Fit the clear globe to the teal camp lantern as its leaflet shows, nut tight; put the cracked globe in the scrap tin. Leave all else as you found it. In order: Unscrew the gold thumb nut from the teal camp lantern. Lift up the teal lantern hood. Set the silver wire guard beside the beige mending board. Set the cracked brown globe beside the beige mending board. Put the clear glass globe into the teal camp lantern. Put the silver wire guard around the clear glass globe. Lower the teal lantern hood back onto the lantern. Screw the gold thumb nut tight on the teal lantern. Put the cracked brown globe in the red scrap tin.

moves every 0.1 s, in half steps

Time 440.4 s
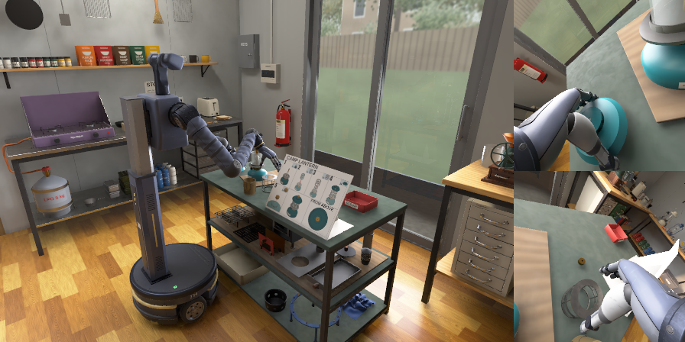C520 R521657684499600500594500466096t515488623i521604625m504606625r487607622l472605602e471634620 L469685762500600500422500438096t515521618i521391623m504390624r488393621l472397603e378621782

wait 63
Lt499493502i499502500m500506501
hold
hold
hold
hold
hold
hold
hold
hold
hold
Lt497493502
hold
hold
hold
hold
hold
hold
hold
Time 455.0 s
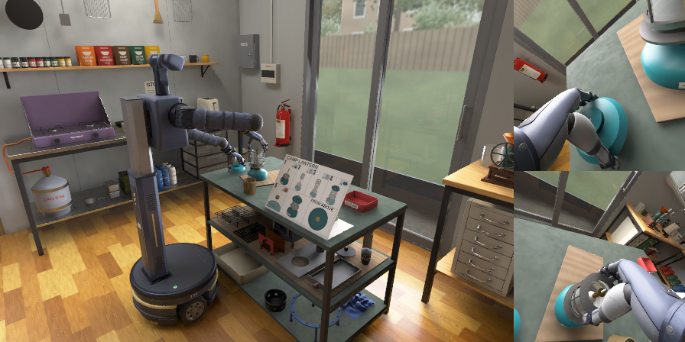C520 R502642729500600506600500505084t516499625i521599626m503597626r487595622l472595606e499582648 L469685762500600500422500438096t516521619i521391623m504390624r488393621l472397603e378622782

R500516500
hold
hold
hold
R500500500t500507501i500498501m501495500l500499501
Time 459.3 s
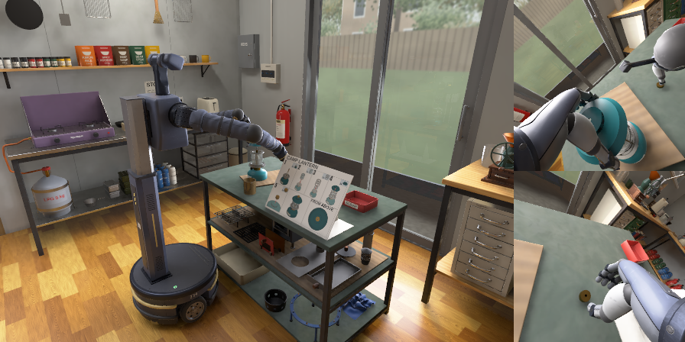C520 R556674684500600500599500486044t515517624i521576625m504577625r487577622l472579609e498590622 L505632725509599494408505461096t515521619i521391623m504390624r488393621l472397603e414600767

R500518500
hold
hold
hold
L500512500
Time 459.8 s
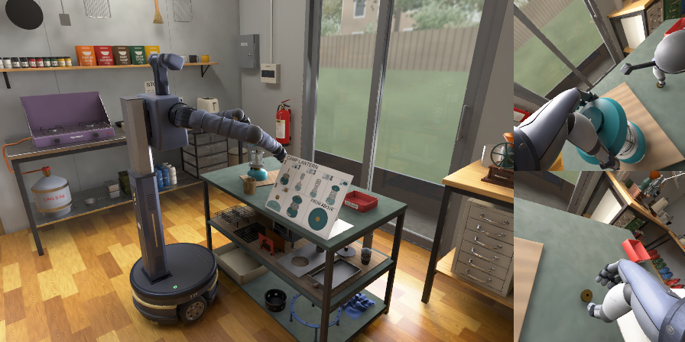C520 R556675684500600500599500486044t515517624i521576625m504577625r487577622l472579609e498592622 L504632725509599494408506461096t515521619i521391623m504390624r488393621l472397603e413600767

L500528500
L500546500
L498556502
L498550502
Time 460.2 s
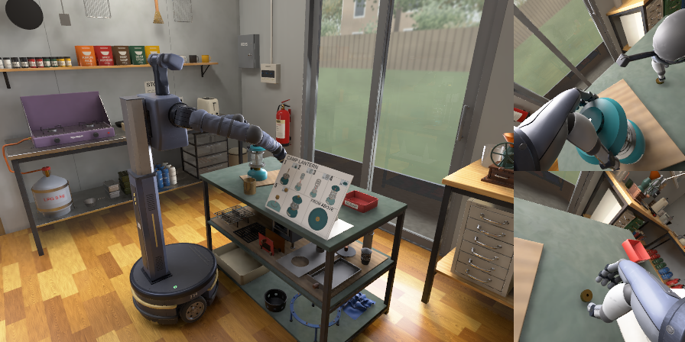C520 R556675684500600500599500486044t515517624i521576625m504577625r487577622l472579609e498592622 L505641725508599494408505461096t515521619i521391623m504390624r488393621l472397603e412605766

L500532500
L500522500
L498516498
L498508500
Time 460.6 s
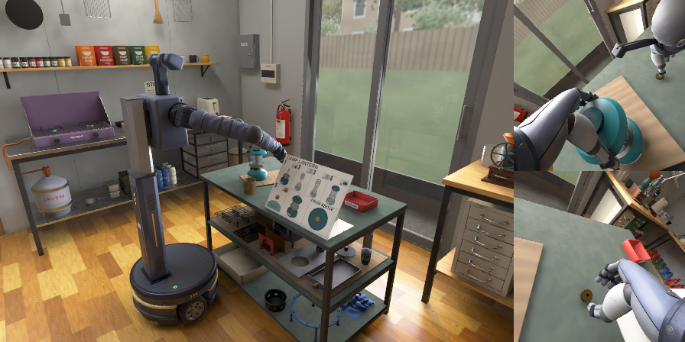C520 R556675684500600500599500486044t515517624i521576625m504577625r487577622l472579609e498592622 L504647725508599494408505461096t515521619i521391623m504390624r488393621l472397603e411608765

hold
hold
hold
R500512500 L500500500t499497501i499501501m500503501r500502501
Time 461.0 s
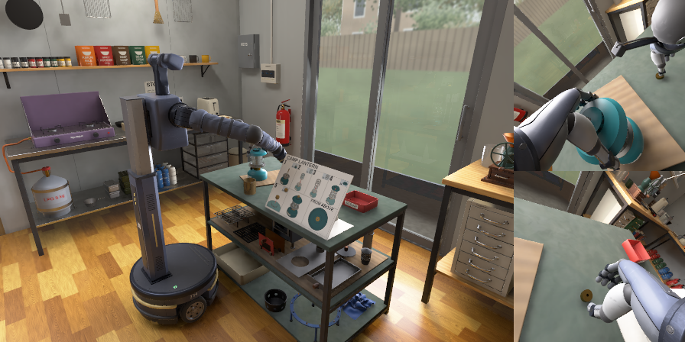C520 R556675684500600500599500486044t515517624i521576625m504577625r487577622l472579609e498592622 L504647725509599494408505461096t515521619i521391623m504390624r488393621l472397603e411608765

R500524500 Lt499500500i500499500m500500501r500500501
R498538502 Lt500502499i500499499m500498499r500499500l500498499
R498546502 Lt500503498i500498499m500498498r500498499l500497498
R500538500 Lt497503498i500496498m500496497r500496498l500495497
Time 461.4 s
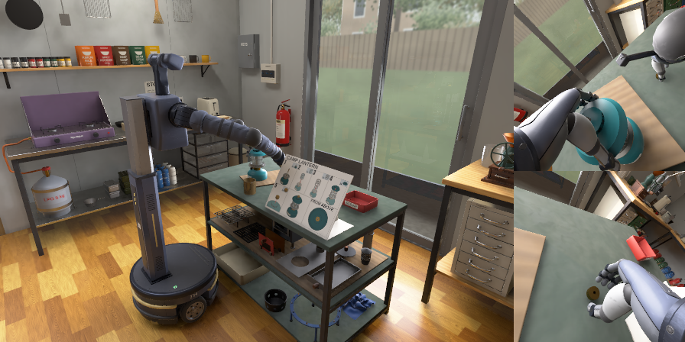C520 R556684684500600500599500486044t515517624i521576625m504577625r487577622l472579609e497596625 L505648725509599494408506461096t515524617i521391623m504388623r488391621l472395601e411608765

R500526500t500504500i500496500m500496500r500495500l500495500 L500496500t500505496i500487492m500492495r500488493l500491494e502490504
R500512498t500505500i500495500r500494500l500494500 L500484500t498511491i500481486m500485488r500485489l499485488
R498504500m500496500r500494500l500494500 L496470502t500510491i500482486m500488490r500483487l499487488
Rt500504500i500495500m500496500r500494500l500494500 L486450506498498500500t501508493i500488489m500489491l499491491
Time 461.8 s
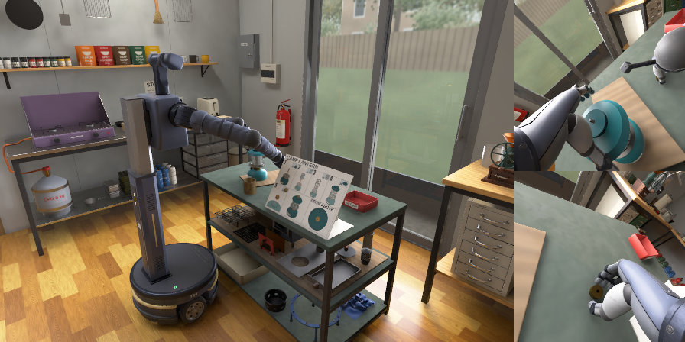C520 R556687684500600500599500486035t515522624i521571625m504572625r487571622l472573609e496598626 L504643726509599494408506461096t514533610i521373610m504373612r488374609l471381590e411606766

Rt500503500i500495500m500496500r500494500l500495500 L476436512494494496500i500495494m500495495r500493494l499495495
Rt500503500m500496500r500494500l500495500 L468450513482482484500t501502497i500499498l499496495
Rt500504500i500495500m500496500r500494500l500495500 L466474515470468473500l499496496
Rt500504500i500495500m500496500r500494500l500495500 L462492519465462469500t500500499
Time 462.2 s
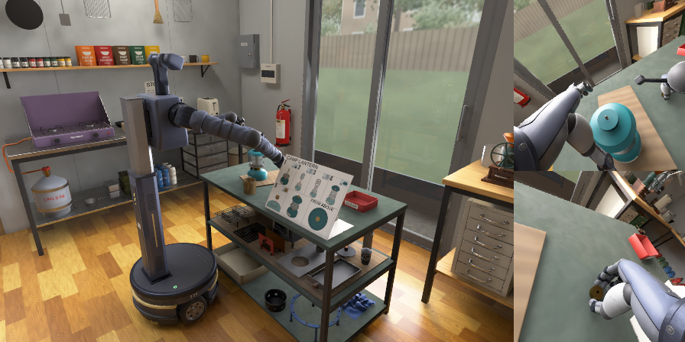C520 R556687684500600500599500486026t515526624i521566625m504567625r487563622l472566609e496598626 L498633728525595481418511444096t515537606i521370607m504370608r488369605l469375584e405608772

Rt500504500i500495500m500496500r500494500l501495500 L458498519465460469500e434558521
Rt500499500i501500500m500496500r500494500l501495500 L454504519465460469500
Rm500496500r500494500l500495500 L454508519465462467500
Rm500496501r500494499l500495500 L456514517467462467500
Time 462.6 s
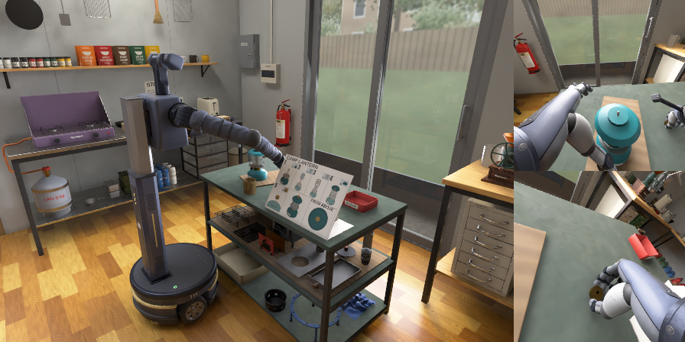C520 R556687684500600500599500486024t515525624i521565626m504563625r487556622l472560609e496598626 L489634732555578470441510420096t515536606i521370607m504370608r488369605l470376585e389622775

R500500500m500495500r500494499l500495500 L460518515467462469500
Rt500503500i499498500m500500499r500503500l500501500 L462526511469464471500e433558473
Rt500509499i499496499m500500499 L466540511472470475500
Rt501510498i499495499 L474566510482482484500
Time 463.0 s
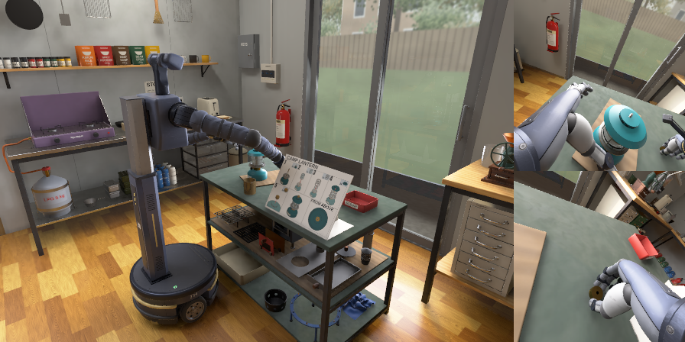C520 R556687684500600500599500486022t515527625i521564626m504562625r487557622l472559609e496598627 L482640735576558470463500407096t515536606i521370607m504370608r488369605l470376585e374635769

Rm500498499 L482590508e448528485
Rt501509498i500494499m500497499 L490598504e462518489
Rt501510498i500493498m500496499 L496592500e474516484
L498568500
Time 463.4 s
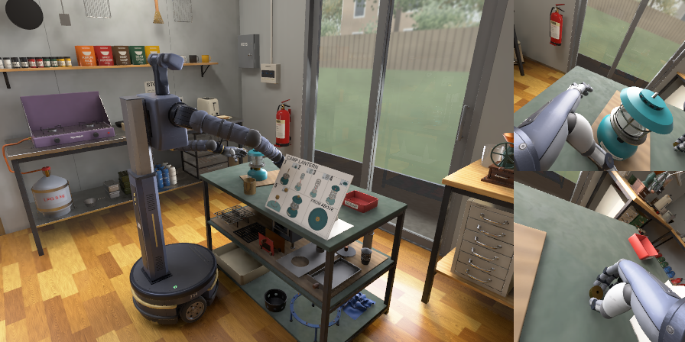C520 R556687684500600500599500486020t515527624i521564626m504562625r487558622l472560609e496598626 L480660736577557471464500407096t515536606i521370607m504370608r488369605l470376585e365640766

Rt501513497i500491498m500495499r500499500l500498500 L500542500
L500518500
hold
hold
L500500500
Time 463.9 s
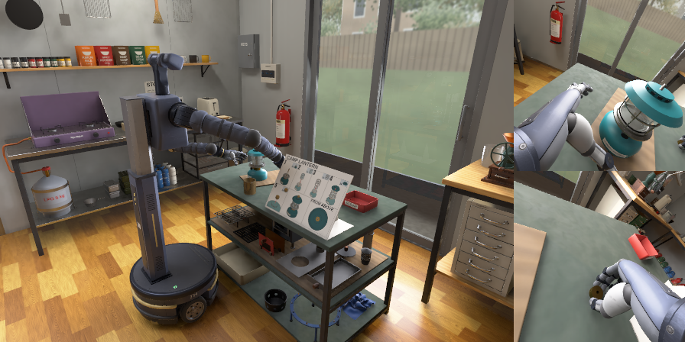C520 R556687684500600500599500486020t515528624i522564626m504562626r487557622l472558609e496598626 L480664736577557471464500407096t515536606i521370607m504370608r488369605l470376585e363642764

R500498500 L502502500
R500486500t500512497i499492497 L510508496
R500468500t500511497i499493497 L520514492
R500440500t500510498i499493498e508466480 L538528485
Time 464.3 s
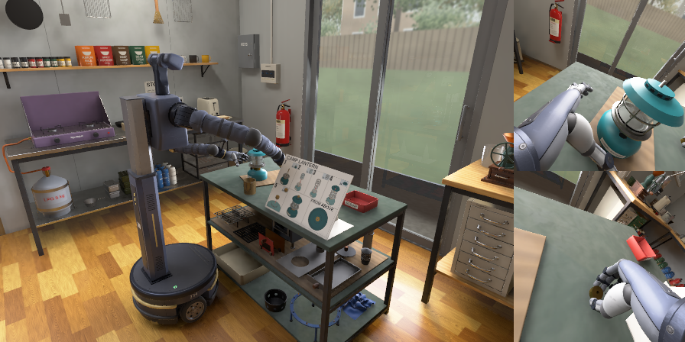C520 R556682684500600500599500486020t515527624i521564625m504561626r487557622l472558609e497596625 L483666735577557471464500407096t515536606i521370607m504370608r488369605l470376585e365642762

R500418498e510452476 L554542479
R494404504 L560544475
R488402510500498502500t501512497 L558542477t500496504i500504504m500504504r500504504l501503504e555500461
R480414518500484502500t501513497 L544534483t500495505i500505504m500505504r500505504e547498471
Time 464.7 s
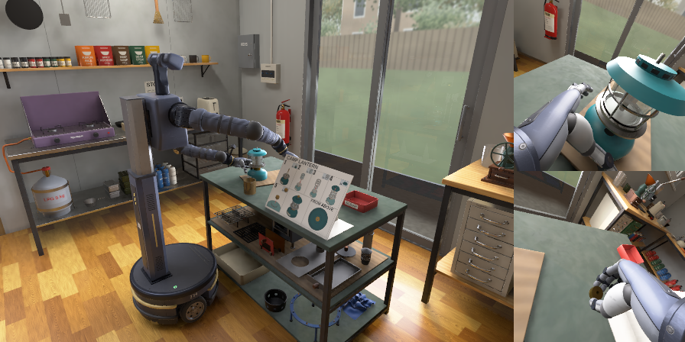C520 R554661685500600501599500488020t515527625i521564626m504561626r487557622l472558609e498586619 L496676730577557471464500407096t515535608i521372609m504372610r488371607l470378587e376643754

R474432522498468502500 L530524489i500505504m500505504r500505504
R474448522498450500500i499492498 L522516492t500497503i500503502m500503502
R474460522500436500500 L518512494t500500499m499500500r500505504l501503503
R472468523502432500500e493478464 L510506496t500501500i500502502m500502502r500503502l501504504
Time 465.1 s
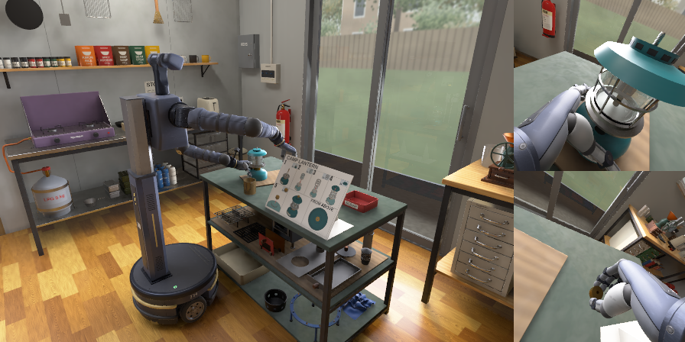C520 R548651690500600499596500528020t515527625i521564626m504561626r487557622l472558609e497581611 L501680728577557471464500407096t515532610i521376612m504375612r488377611l471382591e382643750

R467470527502430502500 L502502498t500497502i500504503m500504503r500505504l501505505
R463472529500430502500 Li500504503m500504504r500504504l500505505
R461474531500430500500 Lt500496503i500504504m500504504r500504503l500505504
R463476531502430500500 Lt500497502i500504503m500504504r500505504l500505504
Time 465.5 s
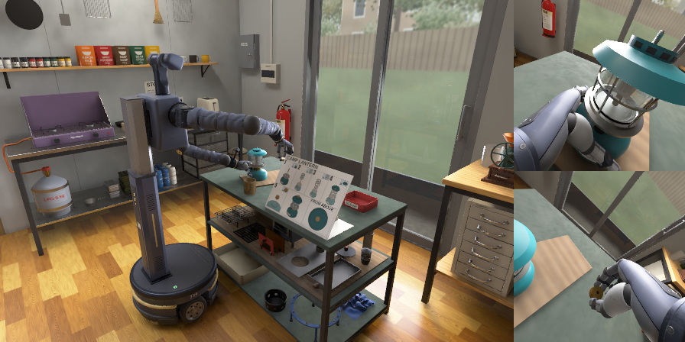C520 R541646696500600499573500568020t515527625i521564626m504561626r487557622l472558609e496577606 L501680728577557471465500407096t515528613i521380615m504379616r488381615l472388596e382643749

R463476531502430500500 Li500505504m500505504r500506504l500504503
R461476531500432500500 Lt500497502i500507504m500506504r500505503l500505503
R459476533500430500500 Lt500496503m500506504r500506503l500504503
R461476533500430502500e509498528 Lt500495503i500506504m500506504r500506503l500504503
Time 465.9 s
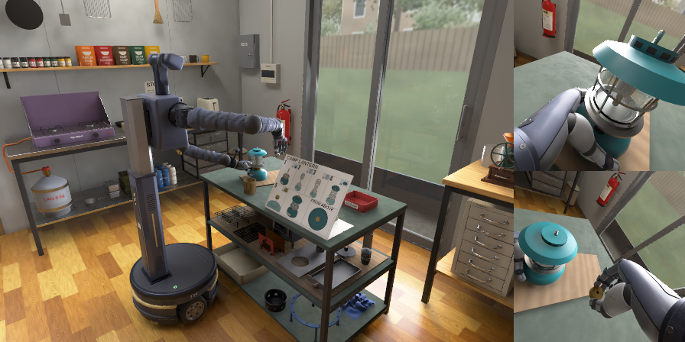C520 R532640704500600500522500598020t515527625i521564626m504561626r487557622l472558609e497576608 L501680728577557471465500406096t515524617i521387620m504385622r488388619l472393601e382643749

R461478531500430502500 Lt500495503i500499500m500501500r500503502l500504503
R461476531500430500500 Lt500495503i500499500r500500499l500504503
R459478531500430500500 Lt499497501i500504501m500504501r500502501l500501501
R461478531500430500500 Lt500494502i500507503m500507503r500503501
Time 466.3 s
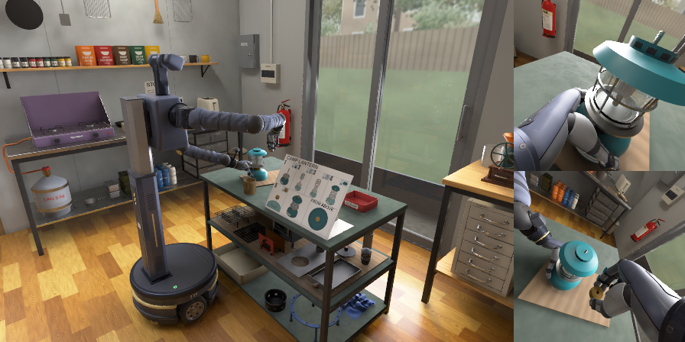C520 R523635711500600500470500595020t515527625i521564626m504561626r487557622l472558609e499578617 L501680728577557471465500406096t515521619i521387621m504385622r488387619l472397603e382643749

R461476531500430500500 Lt500491503i500509504m500509503r500503501
R461476533500430500500e509494574 Li499508503r500504501
R461478531500430500500 Lt499492502i499507502
R461476531500430500500
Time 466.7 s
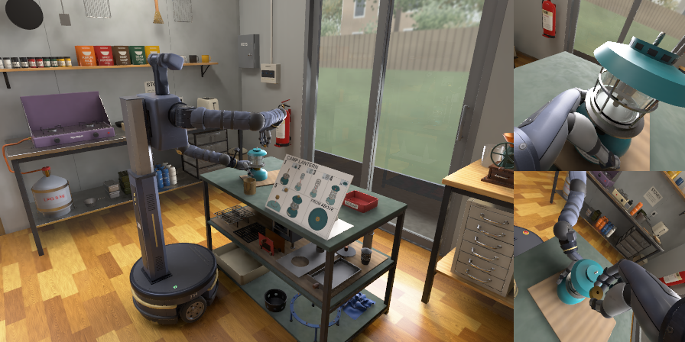C520 R514629718500600500425500566020t515527625i521564626m504561626r487557622l472558609e501577632 L501679728577557471465500407096t516520619i521389621m504387623r487389619l472398603e382643749

R461478531498430500500 Lt498492502
R461476533498430500500
R461478533500432500500e486486588
R467490527500438500500e483486578
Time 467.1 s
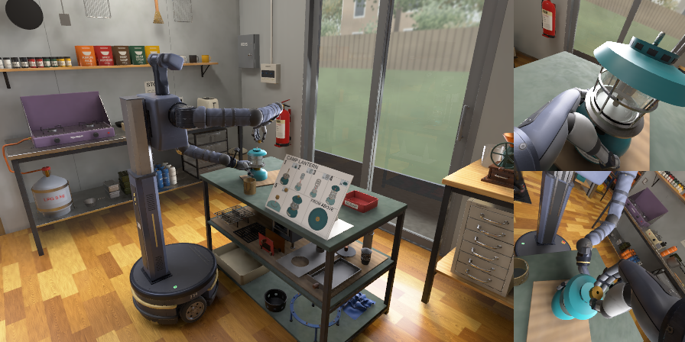C520 R506625725500600501402500520020t515527625i521564626m504561626r487557622l472558609e499576651 L501679728577557471464500407096t516519619i521389621m504386623r487388619l472398603e382643749

R474502522500446500500
R484518514498468500500
R492526506 Lt497494501
R498518500
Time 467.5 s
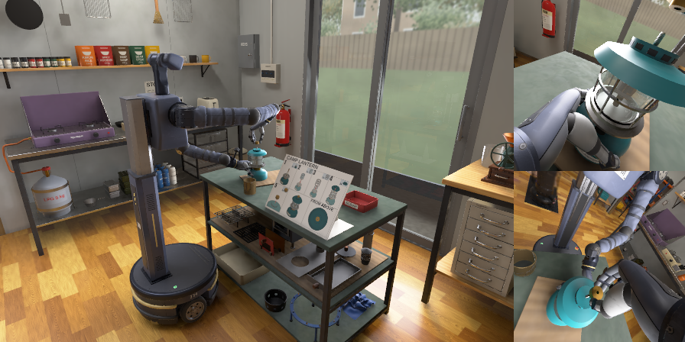C520 R502628727500600499400500500020t515527625i521564626m504561626r487557622l472558609e496577661 L501679728577557471464500407096t516519619i521389621m503386623r487388619l472398603e382643749

hold
hold
R500500500
R502502500t500514496i500491497
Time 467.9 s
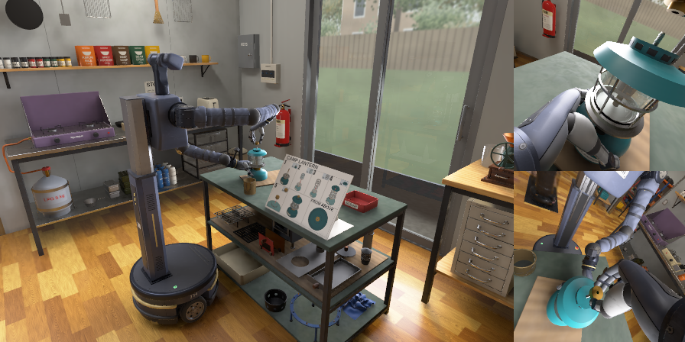C520 R503629727500600499400500501020t515527625i521564626m504561626r487557622l472558609e496577661 L501679728577557471465500406096t516520619i521389621m503386623r487389619l472398603e382643749

R502510498t500517495i500489496m500495498
R500516496t500518495
R500518496t501518495 Lt496494501i499506502m501508501r501504501
R500516498m501494498
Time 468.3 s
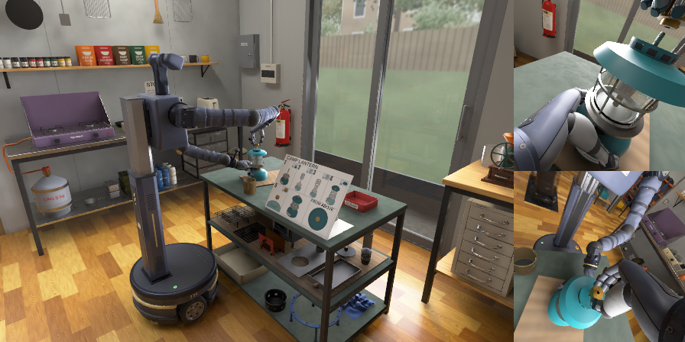C520 R503632727500600500400500501019t514528624i521563625m503562626r487557622l472558609e496579660 L501679728577557471465500406096t516520619i521389621m504387622r487389619l472398603e382643749

R500514500
R500510500
R500504500
hold
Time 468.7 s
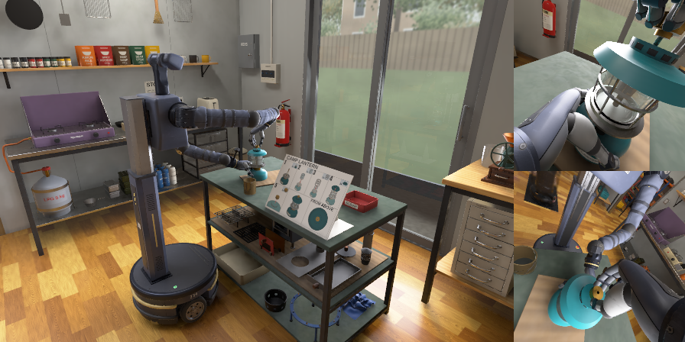C520 R503634727500600500400500501019t514528624i521563625m504562626r487557622l472558609e496580661 L501679728577557471465500406096t516520618i521389621m504387622r488389619l472398603e382643749

hold
R500502500
R500506500t503517495
R500508500
R500508500
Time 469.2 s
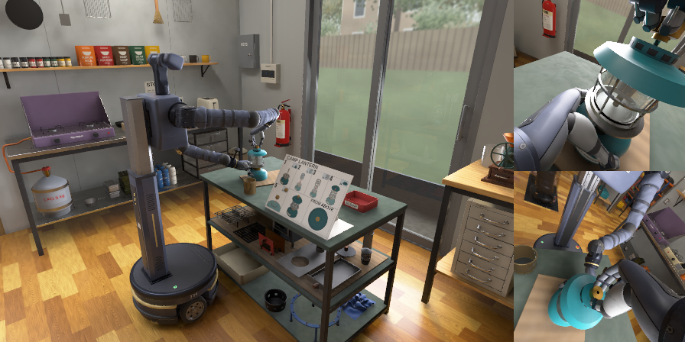C520 R503635727500600500400500501019t514528624i521563625m504562626r487557622l472558609e496580661 L501679728577557471465500406096t516520618i521389621m504387622r488389619l472398603e382643749

hold
hold
R500502500502546500500e517500452
R500502500502590500500
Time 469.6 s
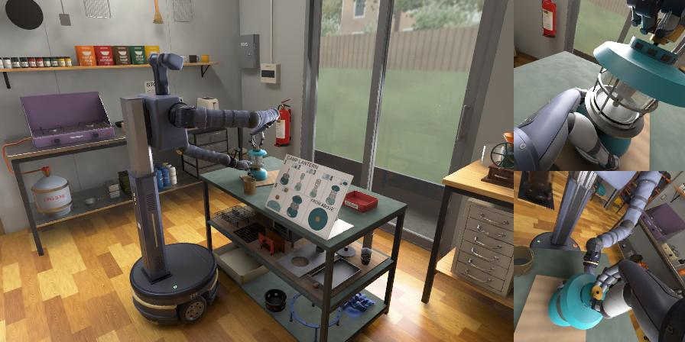C520 R503635727500600500401500514019t515528624i522563625m504561626r487557622l472558609e497580657 L501679728577557471465500406096t516520618i521389621m504387622r488389619l472398603e382643749

R500502498500606500500
R500502500500608500500e514492390
R500500502502604500500
R500500502502598500500e503468422
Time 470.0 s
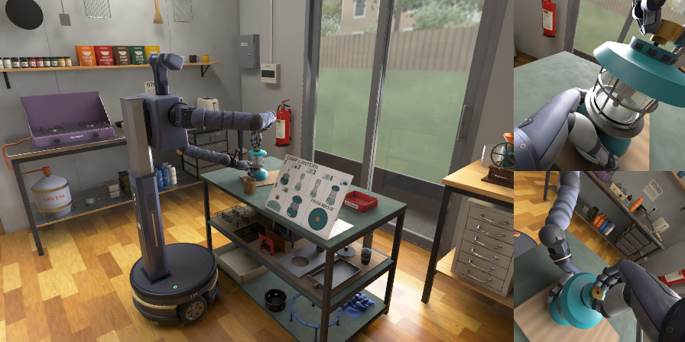C520 R503635727501600499433501574019t514528624i522563625m504561626r487557622l472558609e501579634 L501679728577557471465500406096t516520618i521389621m504387622r488389619l472398603e382643749

R502502502502588500500
R500502502502576500500
R500500502500570502500e498462482
R500502502500568502500e500478490 Lt496495502i499505502m501509502r502504502
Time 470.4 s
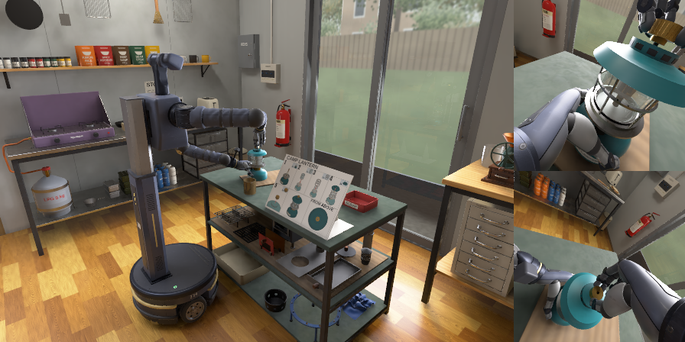C520 R503635728500600499497501600019t514527624i522563625m504561626r487557622l472558609e501571626 L501679728577557471465500406096t516520618i521389621m504387622r488389619l472398603e382643749

R500502502500568500500e500500496
R500500502500570500500t503519495m500495498
R502500502500576500500 Lr501506502
R502502502500586500500
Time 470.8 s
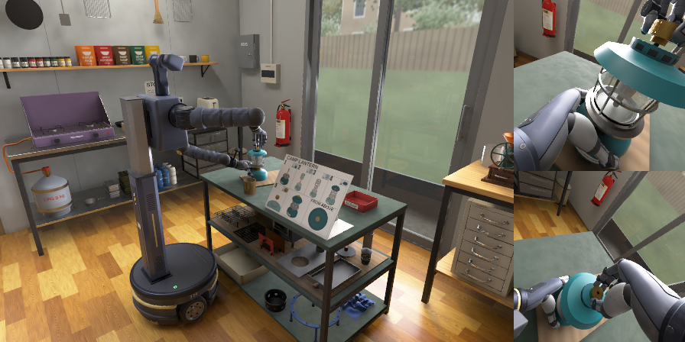C520 R503635728500600500548500588019t514527624i521563625m504561626r487557622l472558609e501571627 L501679728577557471465499406096t515520619i521389621m504387622r488389620l472398603e382643750

R502500502500594500500
R504500502500602500500
R504500502498606500500e494510592
R504500502498608500500t505519495
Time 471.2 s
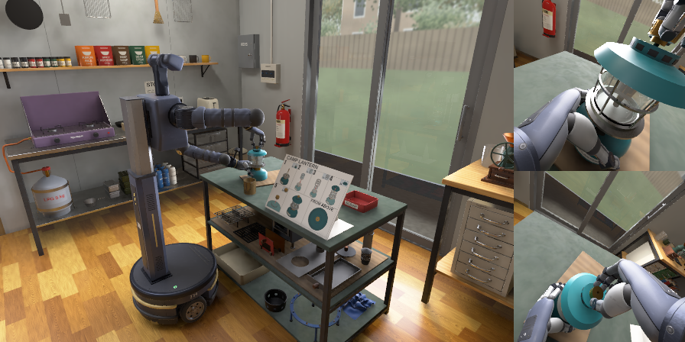C520 R503635728499600501595501532019t514527624i521563625m504561626r487557622l472558609e500574641 L501679728577557471465499406096t515520619i521389622m504387622r488389620l472398603e382643750

R502500502498610500500e482516598
R502500500498610500500e476502600
R500502500496610500500e472468597
R500502500496610500500e466450591 Le500504496
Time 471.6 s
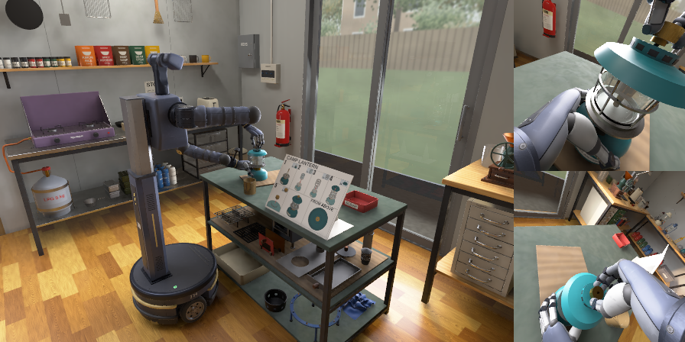C520 R504636727500600501588501452019t514528624i521563625m504561626r487557622l472558609e496573662 L501679728577557471465500406096t516520619i521389622m504387622r488389620l472398603e382643749

R500500500498600500500e467456573
R502498500498560500500e477472546
R500500500498520502500t503513497i499493498m501496498
R498500500t501504499i500498499m500498499
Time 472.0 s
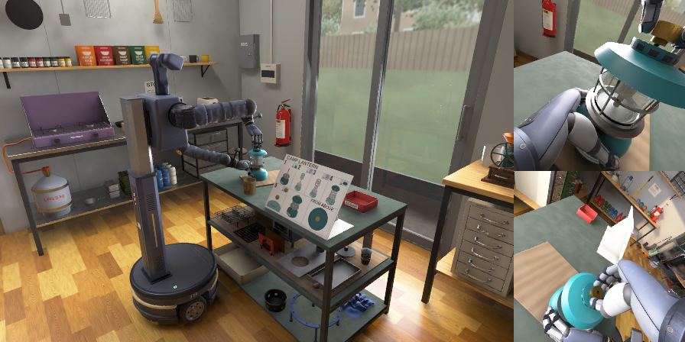C520 R503635727501600500557500418019t514528624i521563625m504562626r487557622l472558609e491567672 L501679728577557471465500406096t516520619i521389622m504387623r488389620l472398603e382643749

R496500500t500499500i500501500m500501500r500501500l500501500e498492502
Rt500497500i500502500m500502500r500503500l500503500e498492502
R496500502500490502500t500496500i500503500m500503500r500504500l500504500e498484502
R498500500500450500500t500496500i500503500m500505500r500506500l500506500
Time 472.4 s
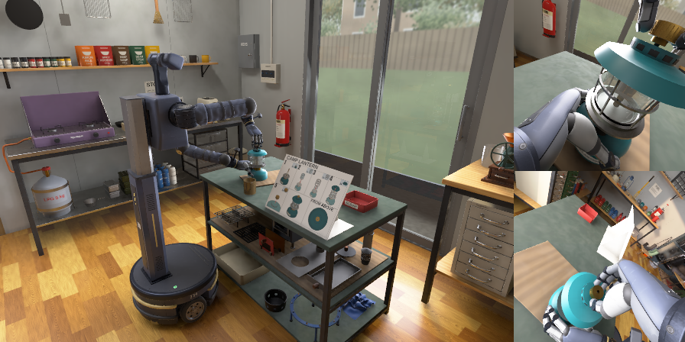C520 R503636727500600500559500419025t514525625i522567626m504565626r487559622l472560609e491564672 L501679728577557471465500406096t516520619i521389622m504387623r488389620l472398603e382643749

R500500498500412500500t501495500i500507500m500510500r500510500l500513500e517464456
R502500496500396500500m500510499r500511500l499513500
R502498498500392500500t501498500i499503500m500505499r500509500l500509500
R500498500500392500500m500500499
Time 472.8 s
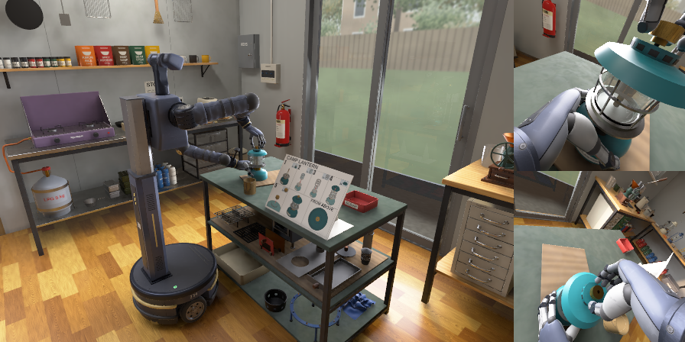C520 R503636727500600500598500480038t515521624i521573626m504575625r487571622l472574609e496558659 L501679728577557471465500406096t516520619i521389622m504387623r488389620l472398603e382643749

R500500498500394500500l501501500
R502500498500394500500m500498500 Lt496494501i499503501m500508502
R502500498500396500500e512498408
R502500500502402502500
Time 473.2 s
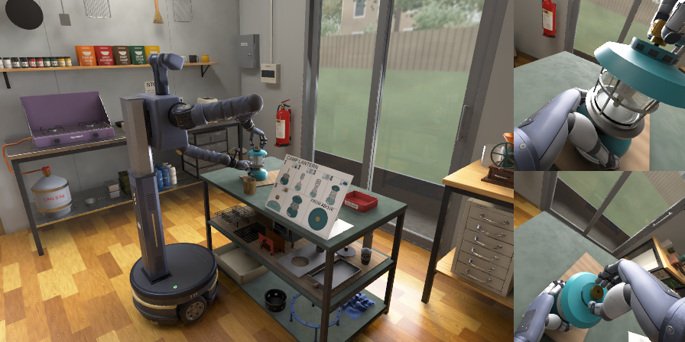C520 R503636727500600499587500549037t515521624i521573626m504573625r487573622l472575609e499557640 L501679728577557471465500406096t516520619i521389621m504387623r488389620l472398603e382643749

R502498500502410502500e499490444
R502500500500422500500
R502498500500436500500
R504500500502446502500
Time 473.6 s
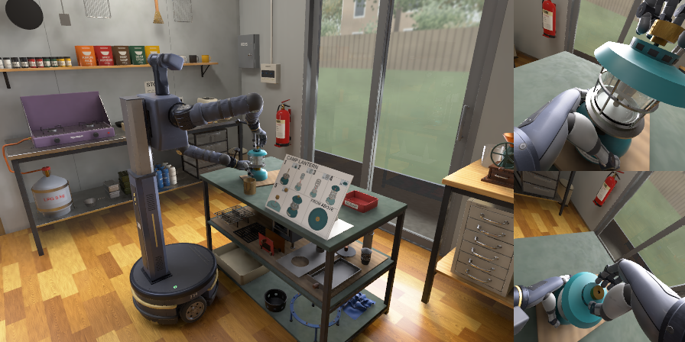C520 R503636727500600499539501592036t515521624i521572626m504572625r487573622l473575609e499555631 L501679728577557471465500406096t516520619i521389621m504387623r488389620l472398603e382643749

R506498500502448502500
R504500500500446500500e506540484
R502500502500444498500e510574486
R500502500500442500500e508582492
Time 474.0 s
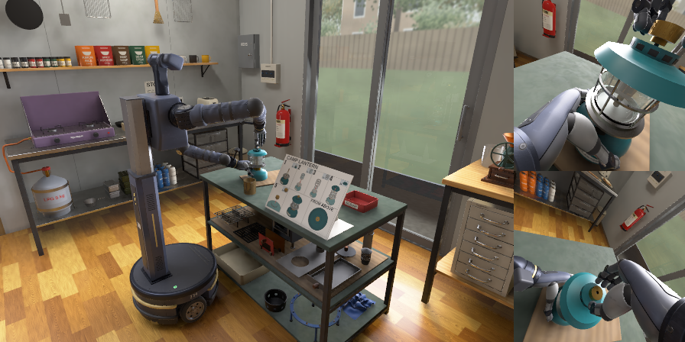C520 R503635728500600499494501600036t515521624i521572626m504572625r487573622l473575609e500563628 L501679728577557471465500406096t516520619i521389621m504387623r488389620l472398603e382643749

R500500500500438500500e504576506 Le500500498
R500500500500426500500e500576524
R500500500500410500500
R500502500500400500500
